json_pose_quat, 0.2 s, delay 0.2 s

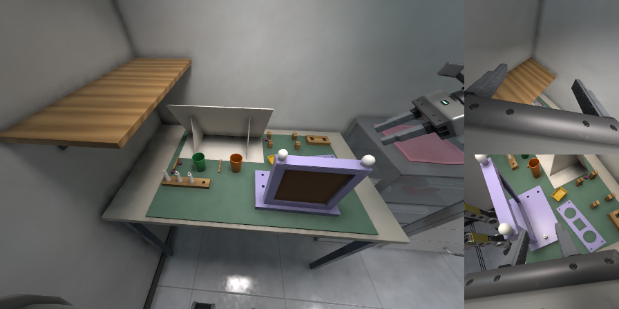R 473 -367 319, 16 63 -76, 97 -24 0, 45. L 532 209 806, 73 50 -45, 57 -82 0, 110. Base. Head 5 46. Camera 120 6 575, 69 6 -72, 8 -100 0
{"right": {"position": [0.473, -0.367, 0.319], "rotation": [0.214, -0.739, -0.576, -0.276], "gripper": 0.045}, "left": {"position": [0.532, 0.209, 0.806], "rotation": [0.154, -0.814, -0.253, -0.499], "gripper": 0.110}, "base": [0.000, 0.000, 0.000], "head": [0.081, 0.805]}

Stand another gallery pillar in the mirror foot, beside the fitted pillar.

{"right": {"position": [0.512, -0.290, 0.317], "rotation": [0.196, -0.766, -0.547, -0.275]}}
